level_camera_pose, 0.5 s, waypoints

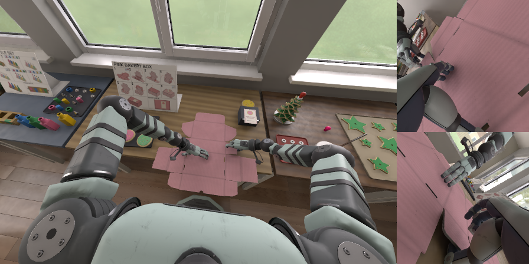R 192 726 334, -40 90 18, -89 -43 15, 29, tips 12 11 91, 13 68 92, 5 37 62, -8 34 55. L -22 741 289, 0 100 1, -99 0 14, 81, tips 12 32 88, 18 -111 89, 4 -114 87, -11 -111 87. Base. Head 7 58. Camera 737, 0 85 53, 100 0 0
R548682333460590518411457515029t500500500i500500500m500500500r500500500 L495685322500600501401500514081t500500500i500500500m500500500r500500500 B500500500 E500500

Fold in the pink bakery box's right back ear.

R545675335459590518411457514028t502501500i500499499 L494688322497600501401497514081t500499501i500501502m498507507r500500501 B500499500 E499498
